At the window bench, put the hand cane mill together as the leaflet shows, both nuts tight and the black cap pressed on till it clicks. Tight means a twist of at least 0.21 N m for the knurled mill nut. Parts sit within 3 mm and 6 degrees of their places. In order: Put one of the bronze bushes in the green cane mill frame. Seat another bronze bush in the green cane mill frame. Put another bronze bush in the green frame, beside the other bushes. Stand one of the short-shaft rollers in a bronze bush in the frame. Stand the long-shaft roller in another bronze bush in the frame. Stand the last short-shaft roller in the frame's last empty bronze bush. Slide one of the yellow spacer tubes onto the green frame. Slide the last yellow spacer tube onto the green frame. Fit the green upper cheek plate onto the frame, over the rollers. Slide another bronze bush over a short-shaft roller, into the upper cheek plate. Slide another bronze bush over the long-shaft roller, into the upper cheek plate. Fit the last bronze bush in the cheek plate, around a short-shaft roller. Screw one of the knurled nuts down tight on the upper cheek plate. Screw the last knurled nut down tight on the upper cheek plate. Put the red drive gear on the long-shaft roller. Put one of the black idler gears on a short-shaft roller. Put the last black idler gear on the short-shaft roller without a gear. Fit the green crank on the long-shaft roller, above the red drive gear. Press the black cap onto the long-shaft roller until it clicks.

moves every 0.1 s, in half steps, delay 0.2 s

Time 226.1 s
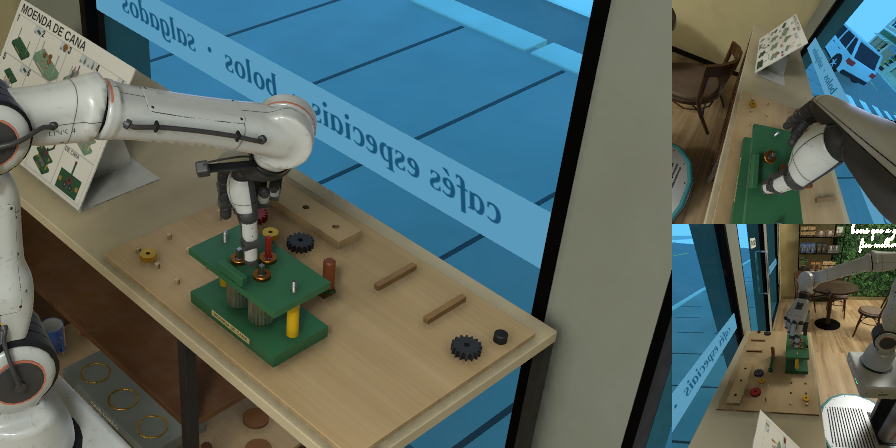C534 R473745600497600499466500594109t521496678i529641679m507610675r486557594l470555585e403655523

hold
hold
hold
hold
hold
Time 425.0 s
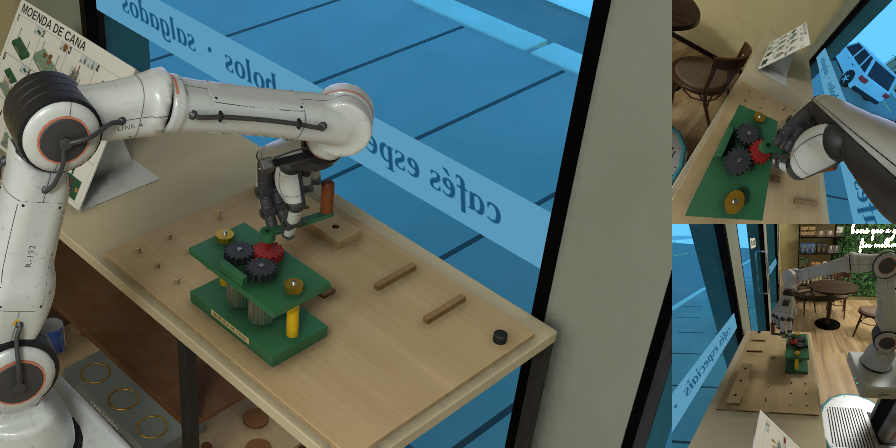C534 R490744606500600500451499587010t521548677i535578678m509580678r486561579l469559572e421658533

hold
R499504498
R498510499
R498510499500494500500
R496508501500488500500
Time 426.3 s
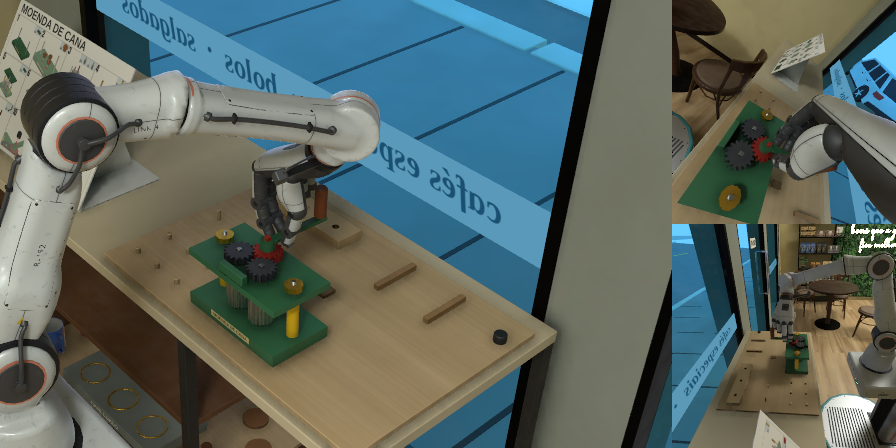C534 R489748607500600501438499578010t521548677i535578678m509580678r486561579l469559572e426660536

Rt504525492i496487495m499489495
R499500498t501508498i499496499m500496499
Rt500499500i500501500m500501500
R498498499t500499500m500501500
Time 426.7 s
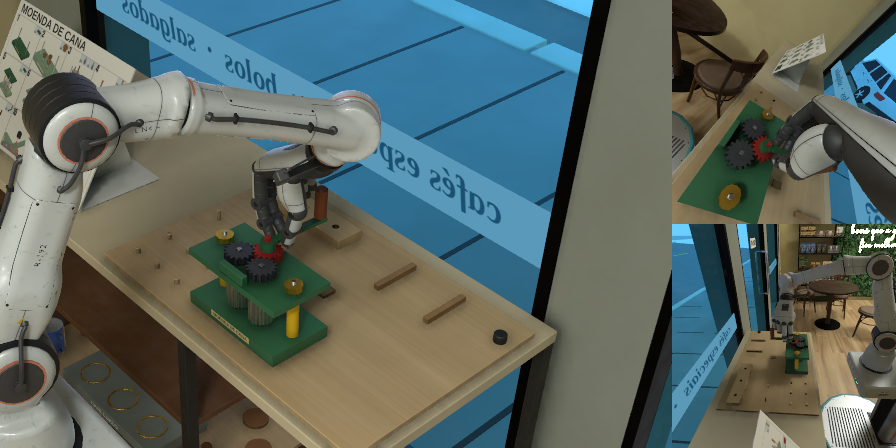C534 R489749607500600500437499578010t521548677i534579678m508580678r486561579l469559572e426660536

Rt500499500i500502500m500502500
Rt500499500i500502500m500503500
Rt500496500i500507500m500506500r500499502l500499502
R499498498t500497499i499507499
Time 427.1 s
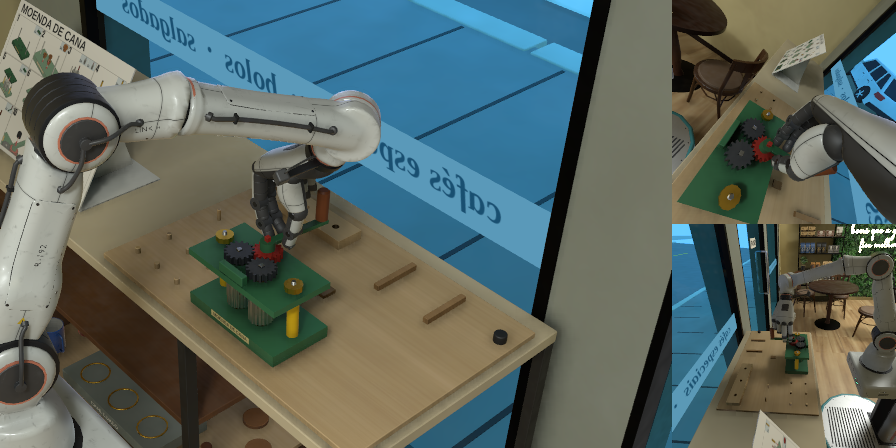C534 R489749607500600500437500578015t521545677i535581679m509582678r486561579l469559572e426660536

Rr500497509l501497507
Rt500501499i499502500r500498506l501498504
Rt500502500l501498508
R499484498t500495500i500507500m500507499r500500503
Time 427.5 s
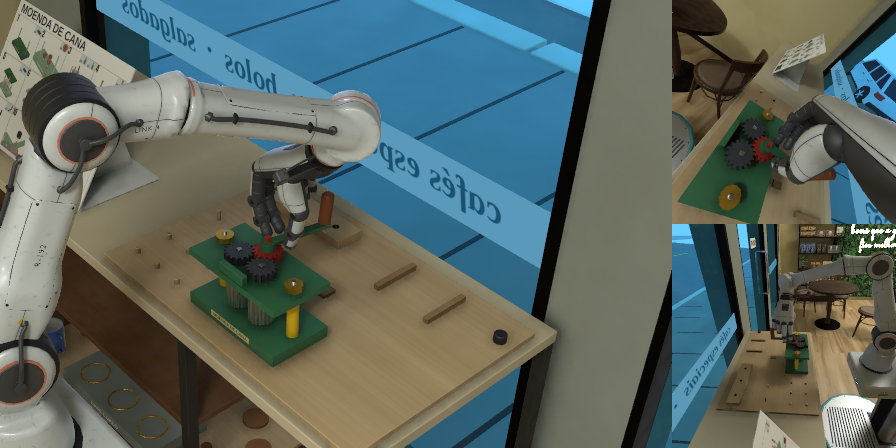C534 R489749607500600500437499578025t521542676i534588678m509588678r486558585l469557577e426660536

R499460498t500493501i500508500m500508500l501499506
R498436499500506500500t500494500r500500503
R498420499500514500500t500499500i500502500r500500503
R516424494500524500500r500500503
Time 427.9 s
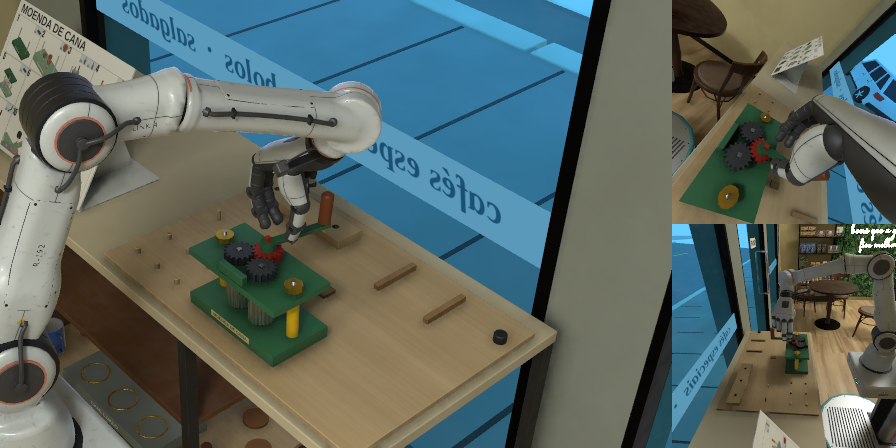C534 R489743607500600500438499578036t521537677i534595678m509594678r486558590l469555584e425660535

R548444487500538500500r500500503
R580480484500548500500
R597518481500550500500
R606546479500550500500
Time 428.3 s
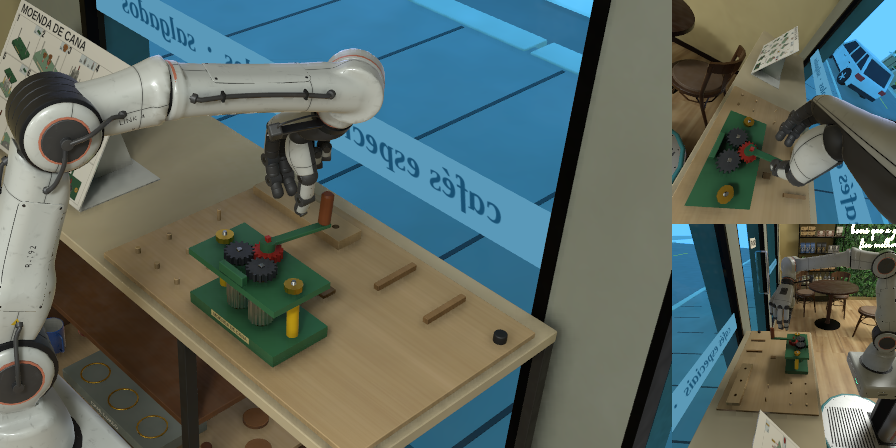C534 R496729605500600500457500590037t521537677i534595678m509595678r486558593l470555585e422658533

R609556478501548498500
R607558477501544496500
R604558479501544496500
R604556479501544496500
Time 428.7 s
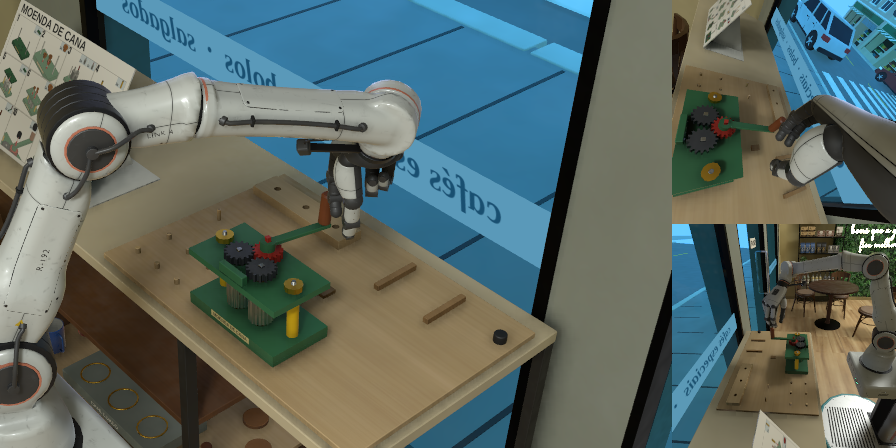C534 R519739601498600499492500600037t521537677i534595678m509595678r486558594l470555585e430661533

R606558479499542496500
R607558477500542494500
R604558479500544494500
R602556478500544494500
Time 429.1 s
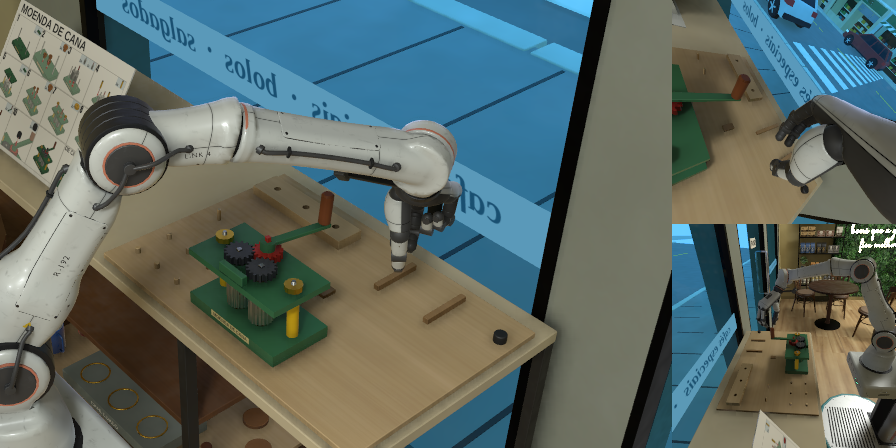C534 R542751597497600499523501597037t521537677i534595678m509595678r486558594l470555585e442666534

R604556479499542496500
R602556480501542496500
R599556481502542494500
R582546483500534494500
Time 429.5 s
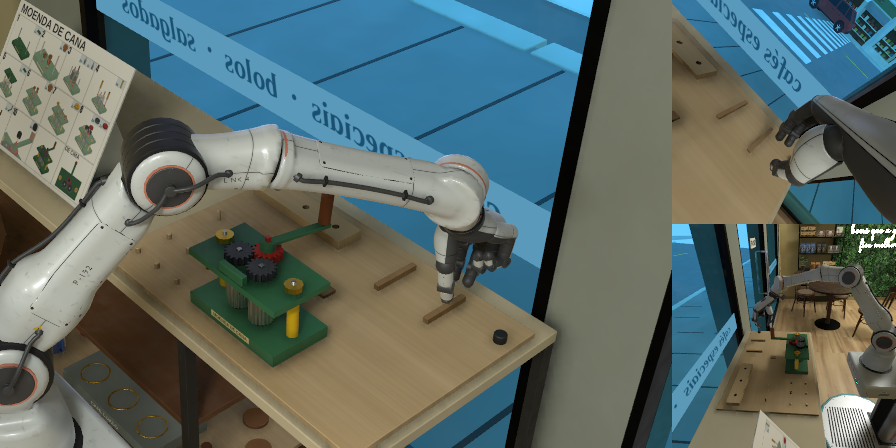C534 R562762593497600499550502587037t521537677i534595678m509595678r486558594l470555585e454675536

R558532488500524494500
R536518492500516494500
R520512496499510496500
R511506497499506496500
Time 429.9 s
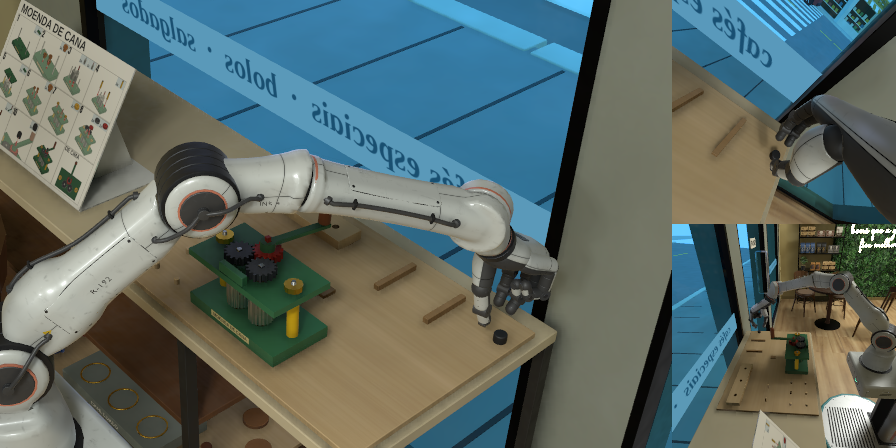C534 R580773590497600500571502571037t521537677i534595678m509595678r486558594l470555585e463684538

R506504500
hold
R498500499
hold
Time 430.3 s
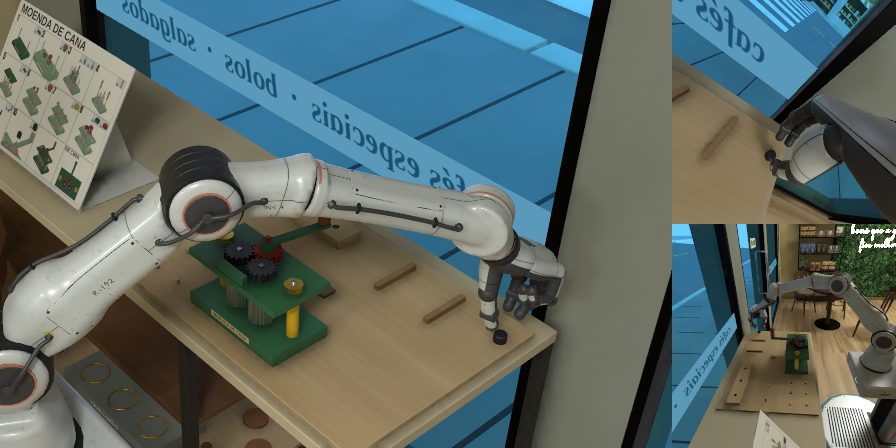C534 R583774590499600500573501568037t521537677i534595678m509595678r486558594l470555585e465686538

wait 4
R498496499
R496496499
hold
hold
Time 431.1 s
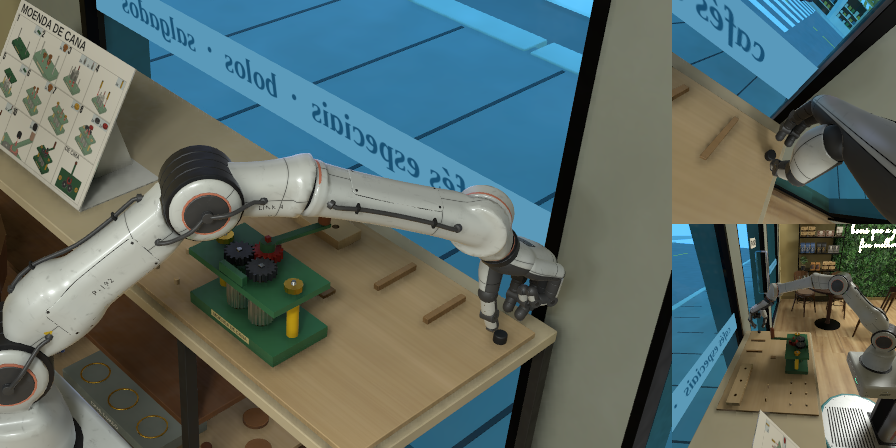C534 R583774590500600500573501568037t521537677i534595678m509595678r486558594l470555585e465685538

hold
R498522501t500505500i500495500m500495500
R498544501499500502500
R498552501i500495500m500494500
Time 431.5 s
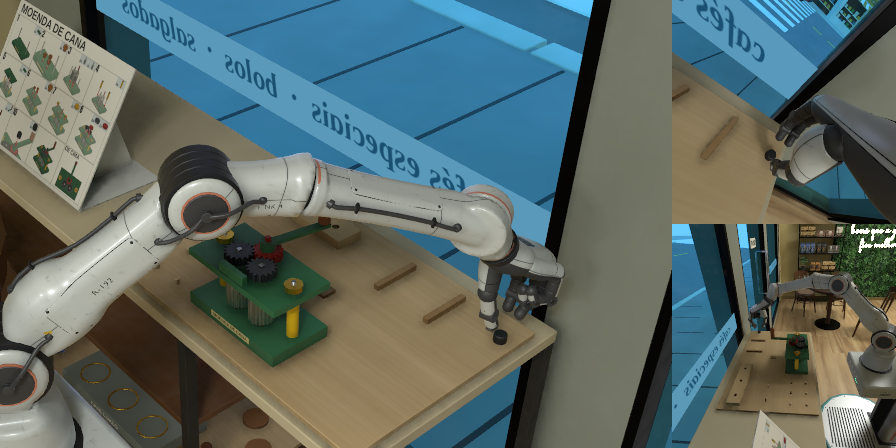C534 R583774589500600500573500568037t521537677i534595678m509595678r486558594l470555585e464685538

R498538499t500504500i500495500m500494500
R496520499t500504500i500495500m500495500
R498506499t500504500i500495500m500494500
R498500499t500504500i500495500m500495500
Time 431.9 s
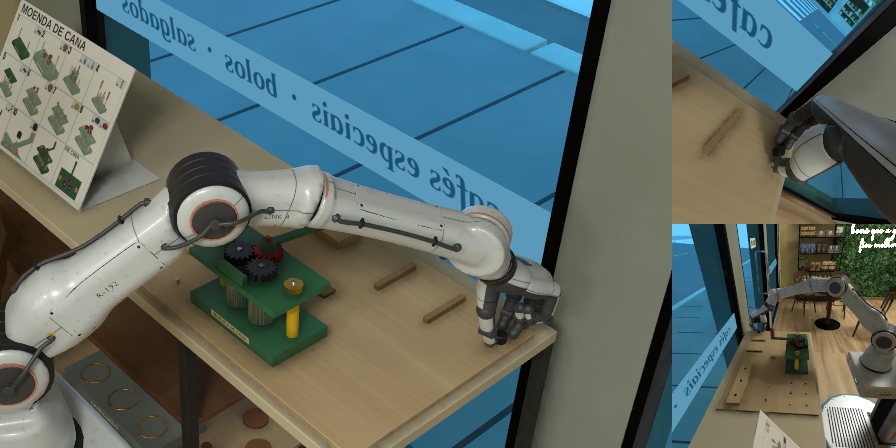C534 R583784590498600499573502568023t521544677i534588678m509587678r486558594l470555585e467688539

Rt500504500i500495500m500494500
Rt500500499i500495500m500499500
Rt500507498i499497499m500497498
Rt502519494i498493497m500492496r500500497l500501497
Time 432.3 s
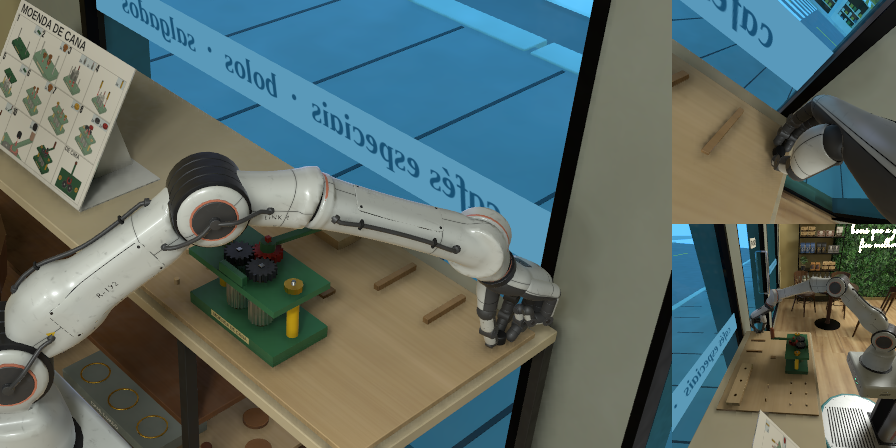C534 R583784590499600500573501568016t521545677i534583678m509583679r486558594l470555585e467688539

Rt503530490i497488495m499487494r500500496l501501496
Rt503532489i497486495m499486493r500500496
Rt503530489m499485493r500500496l501501496
Ri497485494r500500496
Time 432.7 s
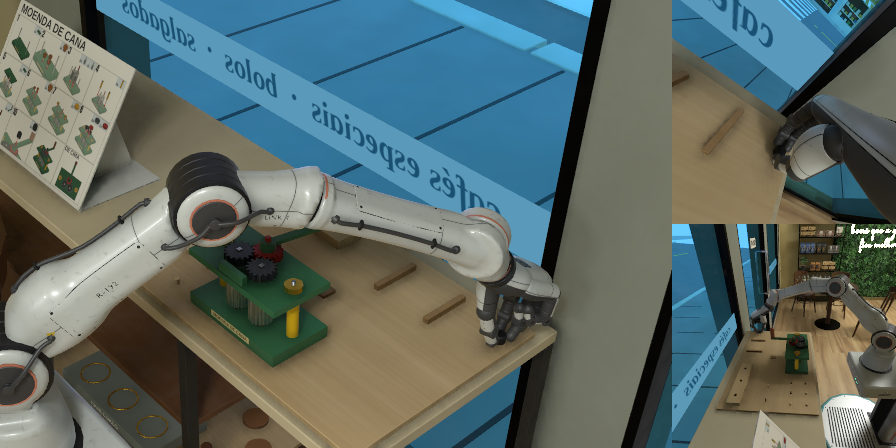C534 R583785590499600500573501568013t522548676i534582678m508582678r486558590l470556582e467688539

Rr500501496l501501497
R498494499r500501496l500501497
R498470499
R489442501r499501496l500501497
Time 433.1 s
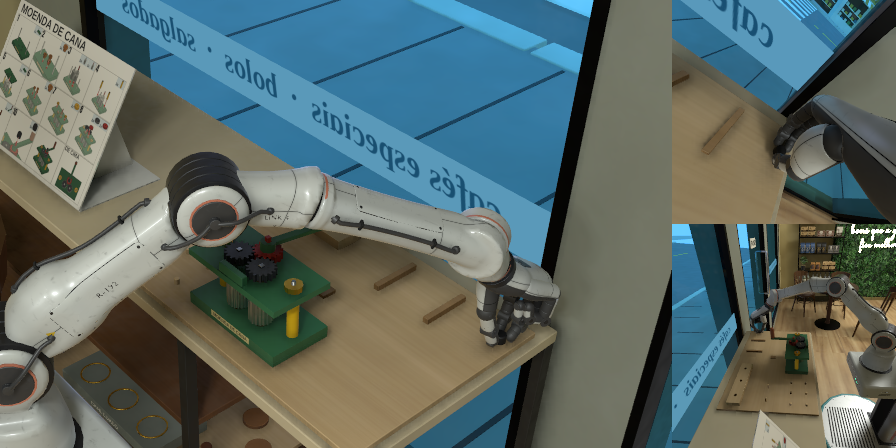C534 R583785590499600500573501568012t522549676i534582678m508582678r486558586l470557578e467688539

R455426505
R414432510r499501497l500501497
R392438512
R387446515r500502498
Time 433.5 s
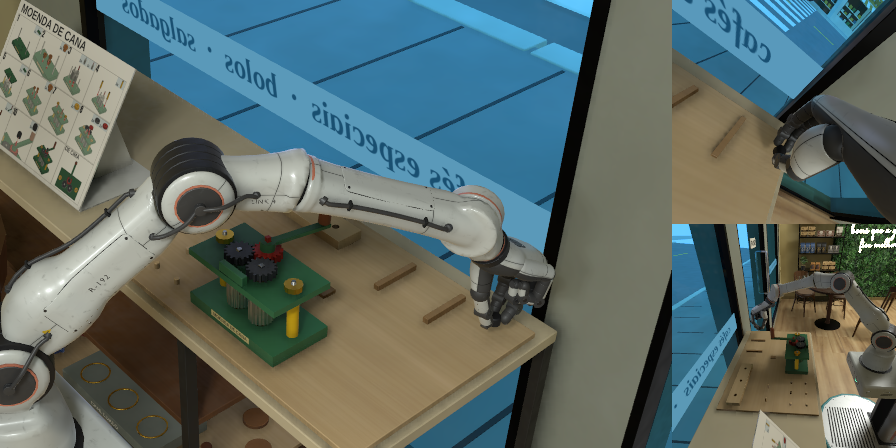C534 R577773591499600500573501568012t522549676i534583678m508582678r486559582l469559574e462683538

R385452514
R383452513
R386452512
R385452514
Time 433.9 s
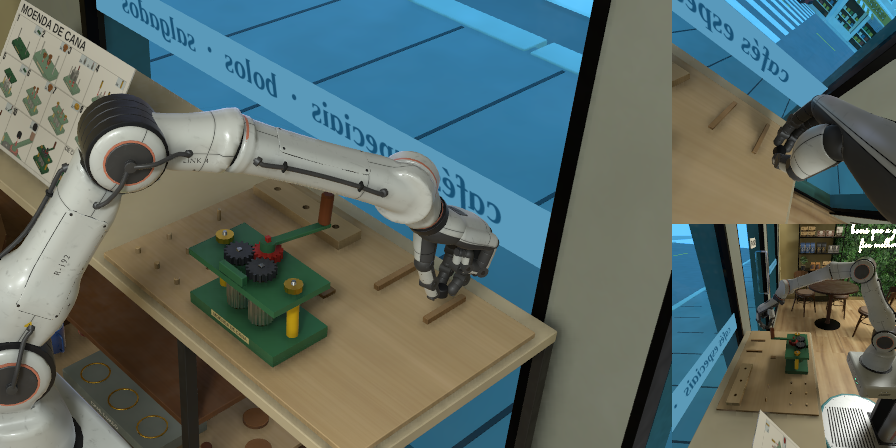C534 R553762593500600500574500568012t522549676i534583678m508582678r486561580l469559573e441666535

R385452514
R385452514
R383450513
R383450513
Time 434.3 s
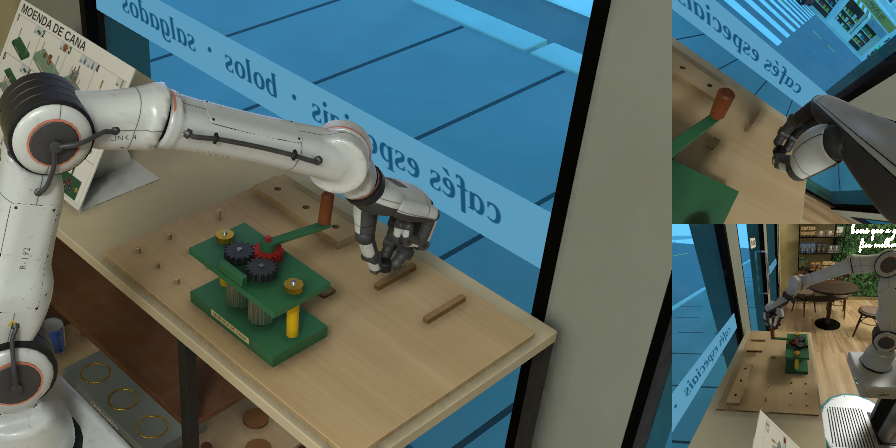C534 R529752596501600500574500568012t522549676i534583678m508582678r486561580l469559573e420657530

R388452513
R386454512
R383456513
R390466513
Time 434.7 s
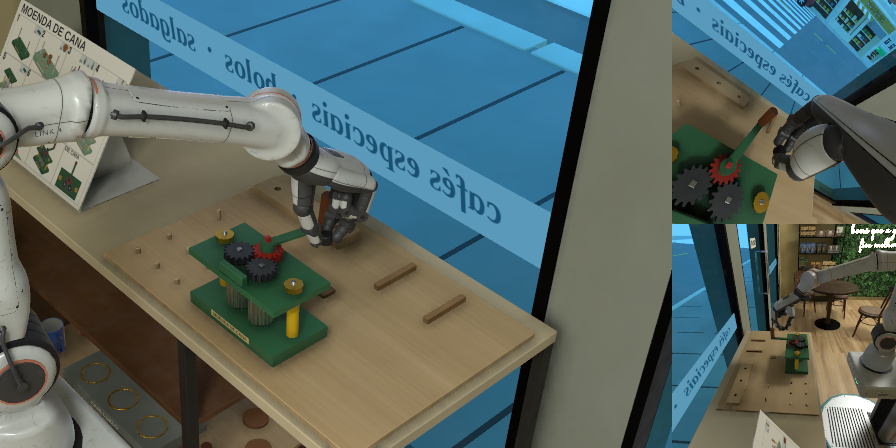C534 R505741599501600500574500568012t522549676i534583678m508582678r486561580l469559573e399655521

R424492509t502529489
R465518504
R487528502
R494520500
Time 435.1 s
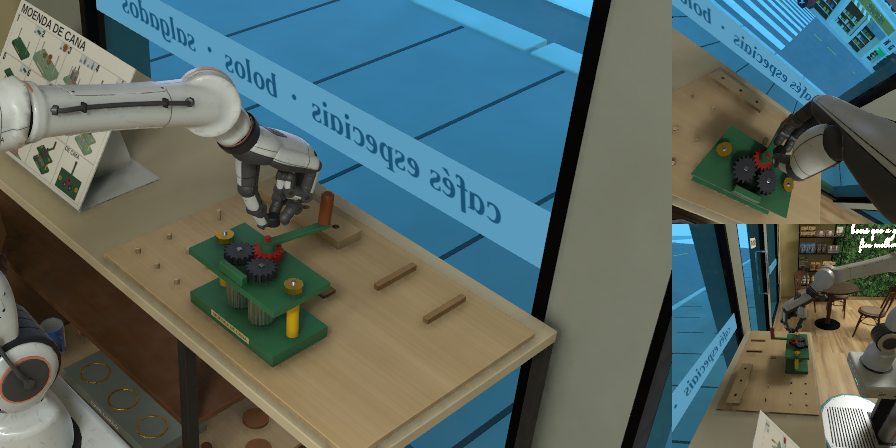C534 R485737601501600499574500568012t522549676i534582678m508582678r486561580l469559573e385656510

R496510501
R498504499
hold
hold
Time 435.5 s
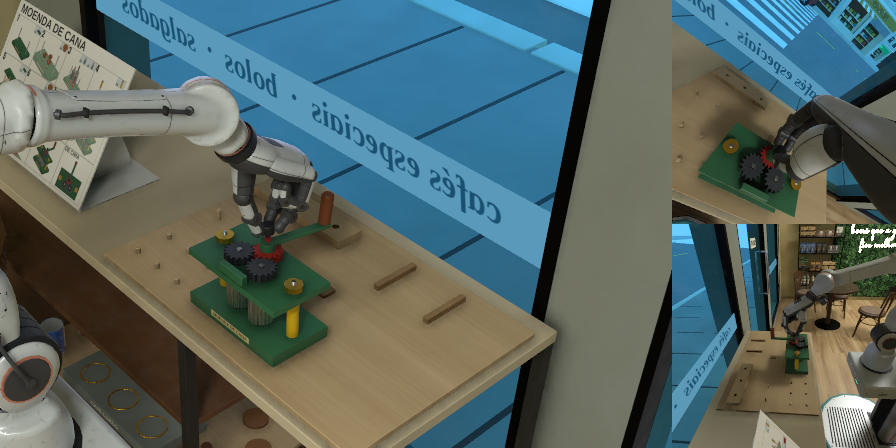C534 R484740601499600499573501568012t521549676i534582678m508582678r486561580l469559573e386656510

hold
hold
R501500498
R502500499
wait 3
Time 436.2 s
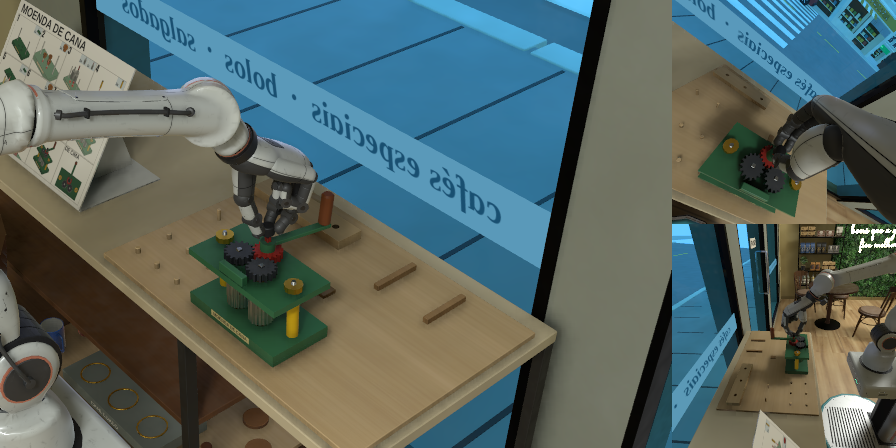C534 R484741601499600499573501568012t521549676i534582678m508582678r486561580l469559573e386656510

R499504498502500499500
R499508498503500497500t501528489
R499508498
R501508498501500498500
R501508498
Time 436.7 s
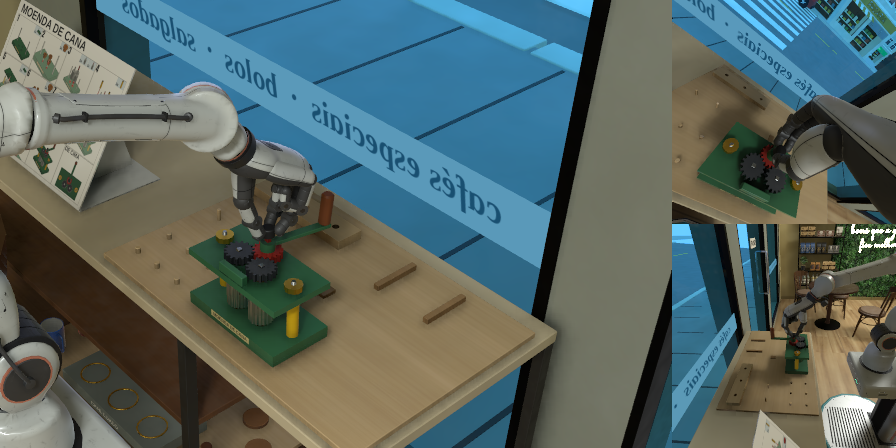C534 R484742601500600500573500568012t521549676i534582678m508582678r486561580l469559573e385657510

R501508498
hold
hold
hold
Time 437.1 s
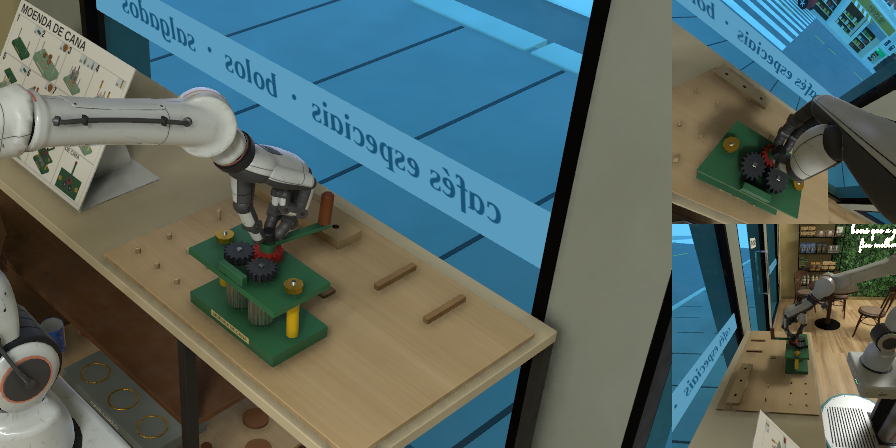C534 R484744601501600501573499568012t521549676i533582678m508582678r486561580l469559573e385657510

R500504500
R500506500
R499508498
R501506498
R501510498
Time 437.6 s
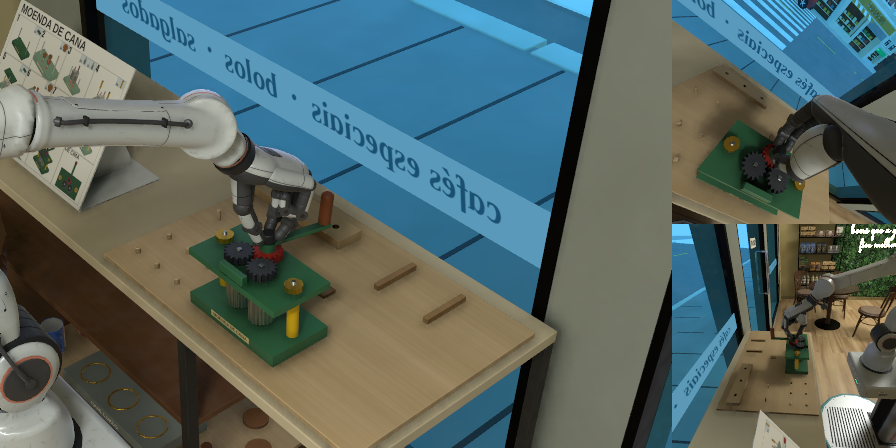C534 R484745601501600500573499568012t521549676i533582678m508582678r486561580l469559573e386657510

R501512498
hold
hold
R499506498
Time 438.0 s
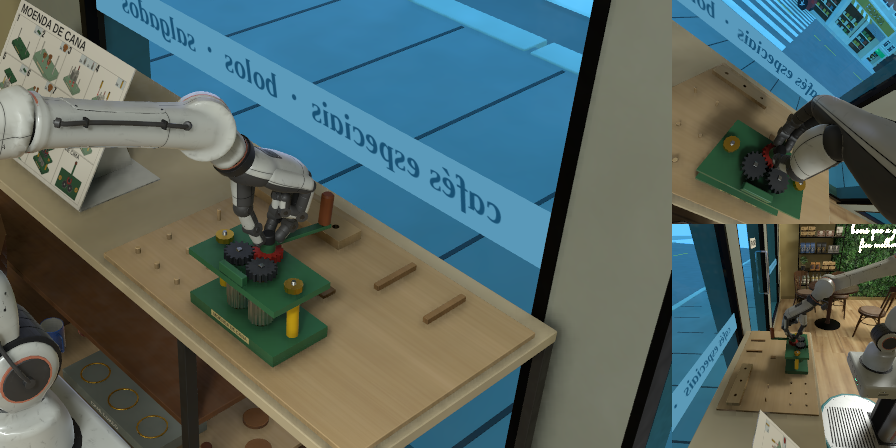C534 R484745601501600501573498568012t521548676i533582678m508582678r486561580l469559573e386656510

R499502498
R501498498
R501494498
hold
hold
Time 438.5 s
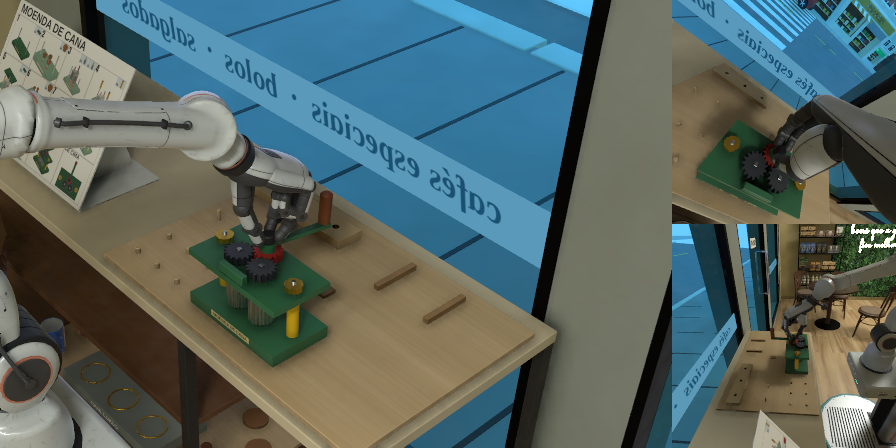C534 R484745601501600501573499568012t521548676i533582678m508582678r486561580l469559573e385657510

Rt501522493i498489496m500489495
R501498498t500507498i499496499m500496498
Rt500499500i500501500m500501500
Rt500499500i500501500m500501500
Rt500499500i500502500m500502500
Rt500498500i500502500m500502500
R498500499t500495500i500506500m500507500r500499502l500499502
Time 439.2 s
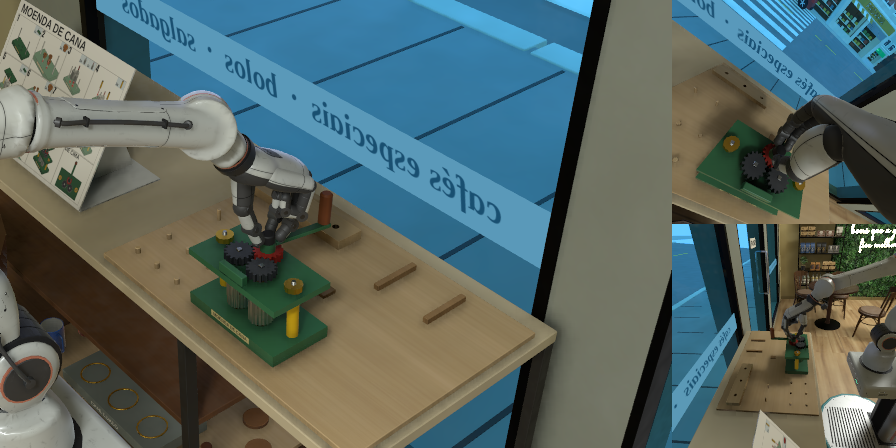C534 R484745601501600501573499568017t521546676i534585678m508584678r486561580l469559573e386657510

Rt500494500i500507500m500508500r500498506l500500504
Rt500496500m500506500r500498505l500498504
R501498498t501500500i500501500m501501500r500498509l502496505
R501480498t501496501i500505500m501505500l501497505
R501454498t500490501i500510500m500510500r500499506l501500503
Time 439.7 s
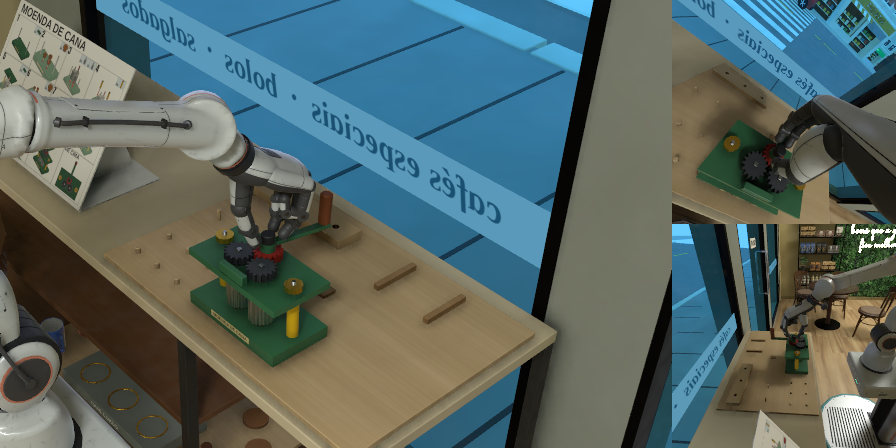C534 R484745601501600501573499568029t521541676i534591678m508592678r486559584l469559575e385657510

R504434487t500486500i500515500m500514500r500500503l501500502
R512426468r500500503l501500503
R521426442
R529432415499500502500t500498500l500500502
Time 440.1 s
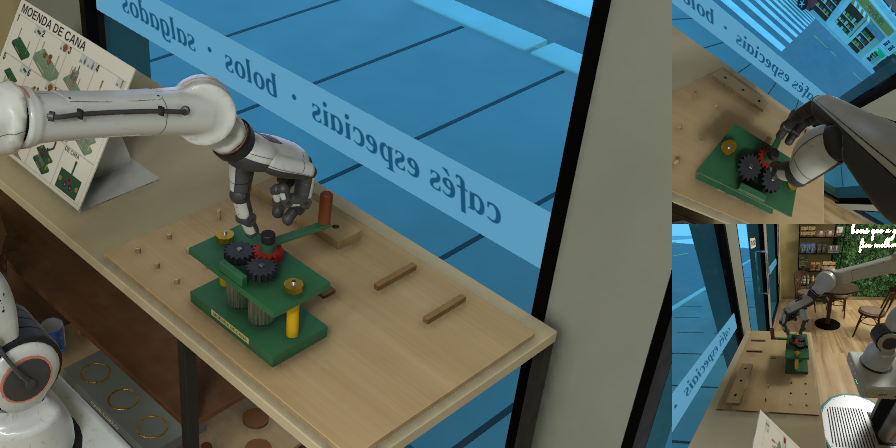C534 R485736600501600501573498568049t521532677i534601678m509602678r486557592l470556581e383657508

R536440400l500500502
R537442396497500503500
R537446396
R539450397
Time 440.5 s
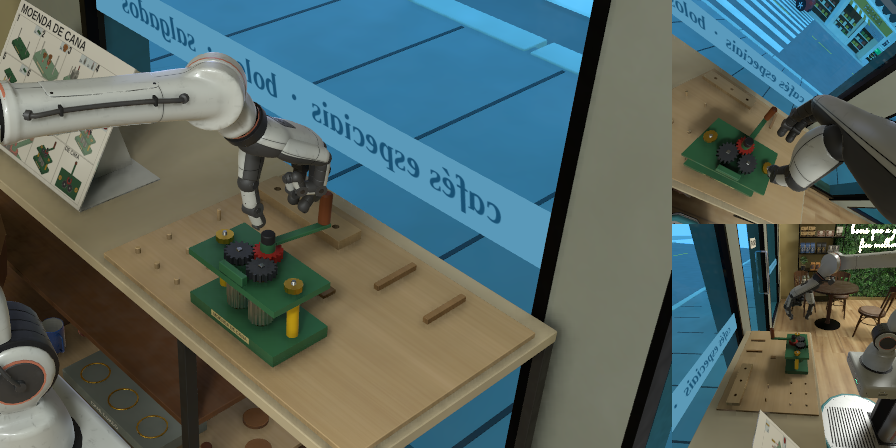C534 R490722584501600502573498568060t521526677i534607678m509607678r486557594l470555584e376658510

R530472421
R516500455
R508514479
R504516487
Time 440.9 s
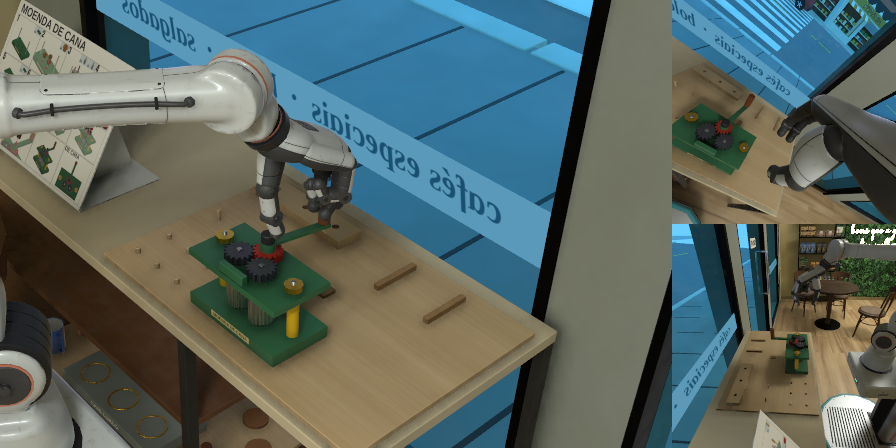C534 R498712564500600502573499568060t521526677i534607678m509607678r486557594l470555585e375658517

R503510488
R502504494
R501500498
hold
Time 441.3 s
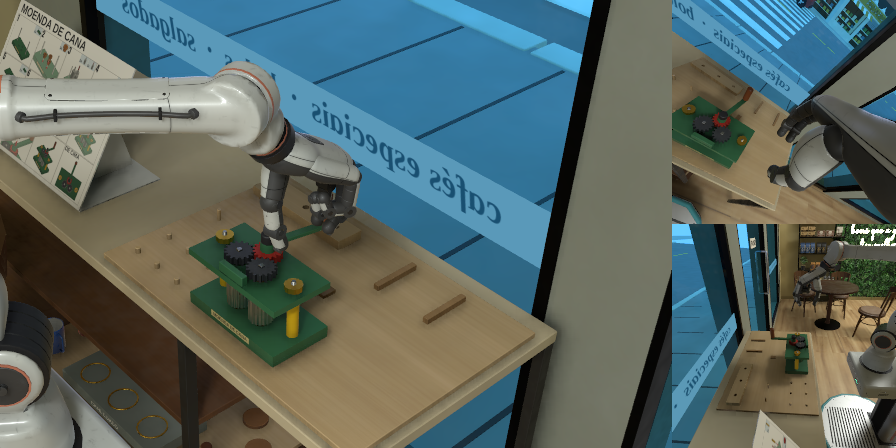C534 R499714560499600500573500568060t521526677i534607678m509607678r486557594l470555585e376658518

hold
R507514527
R515530556
R522546582498500501500
R523552597
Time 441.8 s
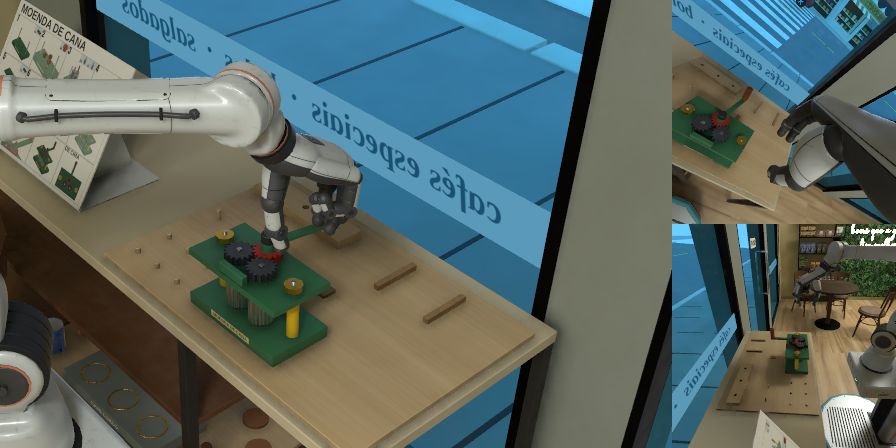C534 R499715562499600500574500568060t521526677i534607678m509607678r486557594l470555585e377658517

R523556605
R522554602
R521550592
R515540575
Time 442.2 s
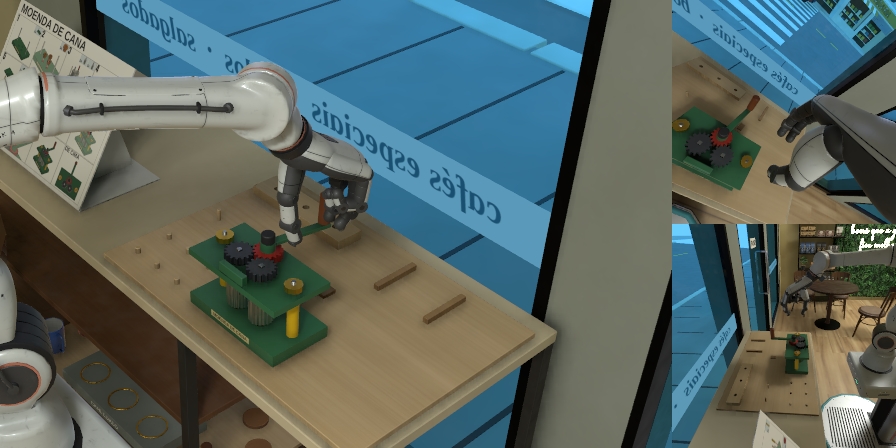C534 R503725579498600498574503568060t521526677i534607678m509607678r486557594l470555585e389655517

R509526555
R505518539
R502512528
R500510521
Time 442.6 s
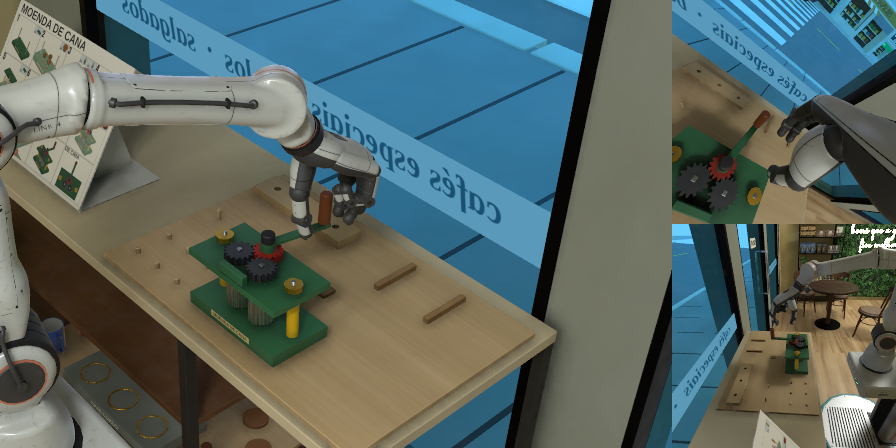C534 R508735597498600497573503568060t521526677i534607678m509607678r486557594l470555585e399655521

R496506520
R490504518
R490502514
R491500508
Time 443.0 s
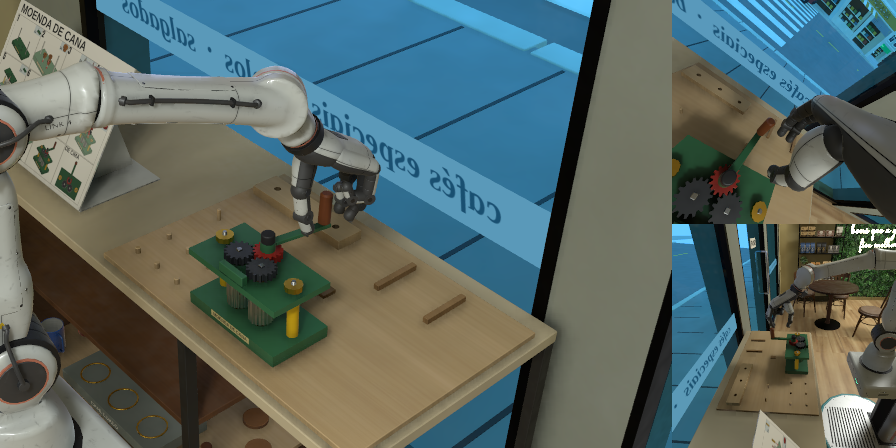C534 R508738604499600498573502568060t521526677i534607678m509607678r486557594l470555585e402655523

R493498504
R494498505
R494498505
R492500506
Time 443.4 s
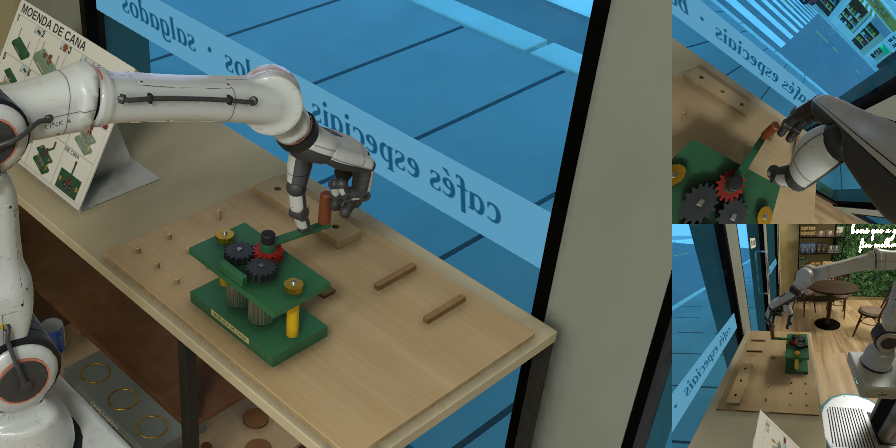C534 R506738606499600499573501568060t521526677i534607678m509607678r486557594l470555585e401655523

R492500506
R494500505
R495498503
R495498503
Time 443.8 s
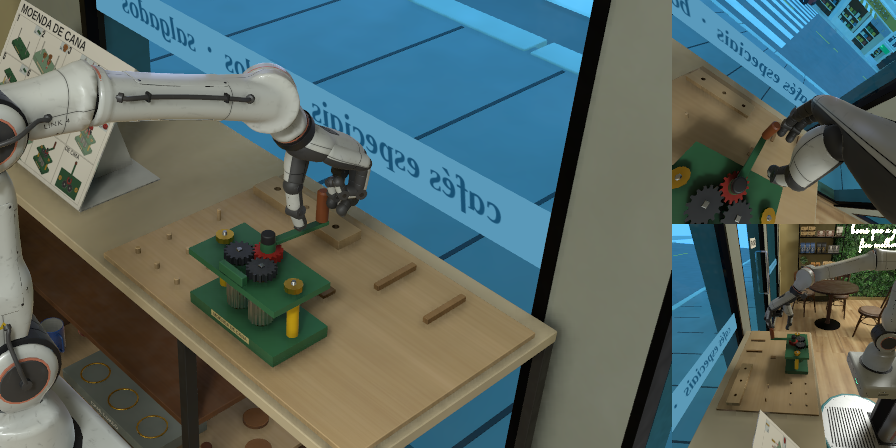C534 R505738608499600499574501568060t521526677i534607678m509607678r486557594l470555585e401655523

hold
hold
hold
R509492484
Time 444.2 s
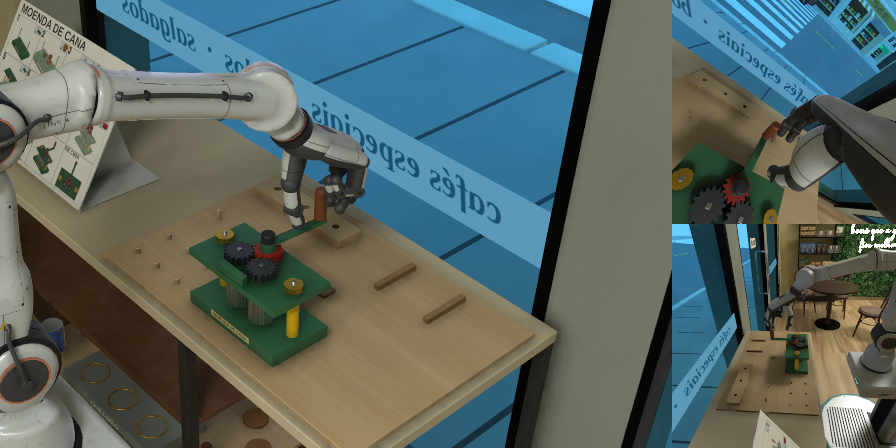C534 R504738608499600499573501568060t521526677i534607678m509607678r486557594l470555585e401655523

R517484470
R514478458
R507474450
R498464437
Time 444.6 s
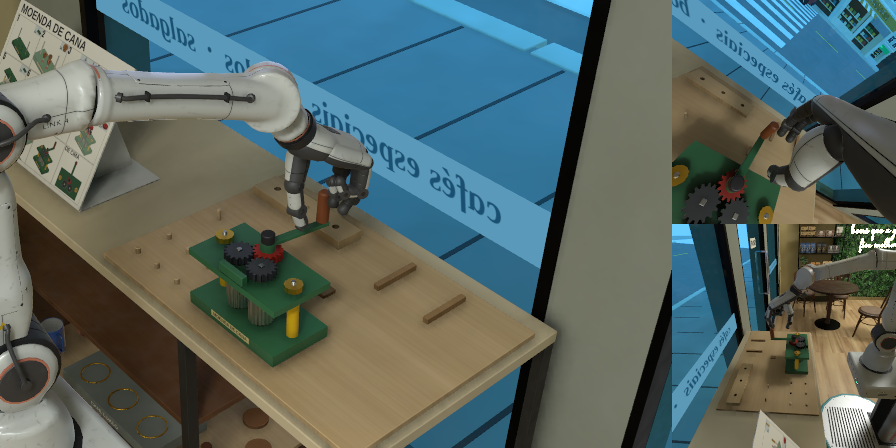C534 R506736605499600499573501568060t521526677i534607678m509607678r486557594l470555585e401655522

R492458422
R488454415
R488454413
R490454416
